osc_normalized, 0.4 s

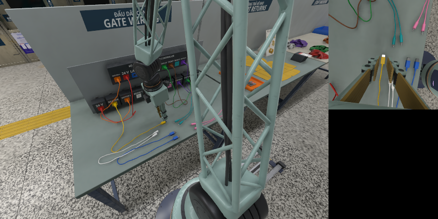R 504 -70 75, 1 -20 -98, -100 -5 0, 25. Base. Head -29 44. Camera 51 170 631, 62 -35 -70, -48 -88 0

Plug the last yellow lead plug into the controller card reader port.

[0.003, 0.033, -0.248, -0.001, 0.004, 0.013, 0.72, 0.000, 0.000, 0.000, 0.000, 0.000]
